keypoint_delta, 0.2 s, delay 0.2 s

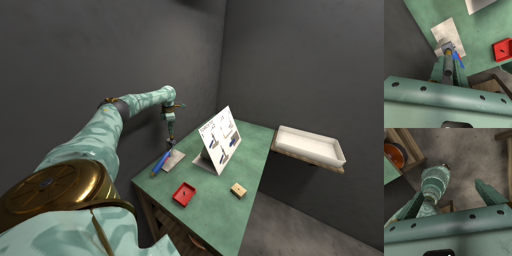R 386 267 -101, 0 100 0, 67 0 -74, 110. L -124 413 651, 0 100 0, 28 0 -96, 20. Base. Head 48 31. Camera 1504, 0 52 85, 100 0 0

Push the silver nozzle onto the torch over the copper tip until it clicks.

R500500500 L500519499494500520505500482 B500500500
